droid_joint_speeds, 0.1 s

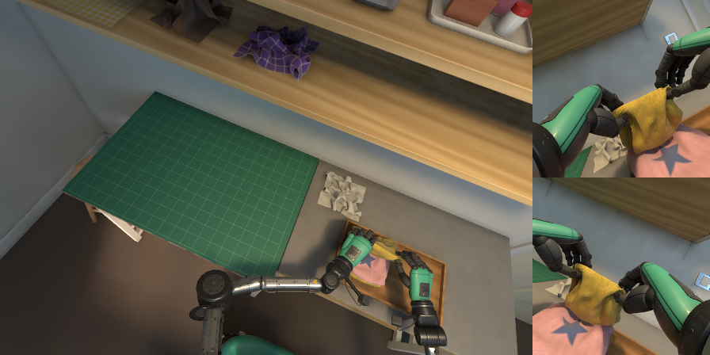R joints 21 39 -14 116 25 -27 27, 611 -178 173, 70 35 -62, 64 9 76, 1, tips 18 45 122, 20 63 126, 3 59 125, -12 54 122, -27 56 109. L joints 70 28 -77 100 -18 -45 93, 629 -72 168, 66 -41 -63, -64 13 -76, 2, tips 17 -44 121, 21 -62 126, 4 -60 125, -13 -55 121, -28 -57 109. Torso joints 228. Base. Camera 248 260 1007, 49 8 -87, 36 -93 12

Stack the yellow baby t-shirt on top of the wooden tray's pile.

[-0.33, -0.07, 0.12, 0.11, -0.15, 0.22, 0.00, 1.00, 0.000, 0.000, 0.000, 0.000, 0.000, 0.000, 0.000, 0.000, 0.000, 0.000, 0.000, 0.000, 0.000, 0.000, 0.000, -0.21, 0.03, 0.00, 0.12, -0.33, -0.06, 0.10, 1.00, 0.000, 0.000, 0.000, 0.000, 0.000, 0.000, 0.000, 0.000, 0.000, 0.000, 0.000, 0.000, 0.000, 0.000, 0.000, 0.000, 0.000, 0.000, 0.00]
